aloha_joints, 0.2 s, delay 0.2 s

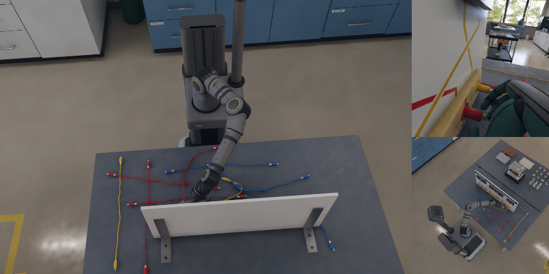R joints -38 74 -66 76 28 29 103, 669 -113 67, 61 -4 -79, -7 -100 0, 16, tips 14 19 91, 14 60 91, 6 36 62. Torso joints 574. Base. Camera 1232 -1 1574, -54 -1 -84, 4 100 -3
[-0.655, 1.294, -1.149, 1.330, 0.497, 0.501, 1.798, 0.20, 0.014, 0.019, 0.091, 0.014, 0.060, 0.091, 0.006, 0.036, 0.062, 0.574, 0.000, 0.000, 0.000]

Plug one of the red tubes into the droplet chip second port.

[-0.752, 1.164, -1.179, 1.516, 0.476, 0.460, 1.730, 0.20, 0.014, 0.019, 0.090, 0.014, 0.059, 0.091, 0.005, 0.037, 0.065, 0.574, 0.000, 0.000, 0.000]
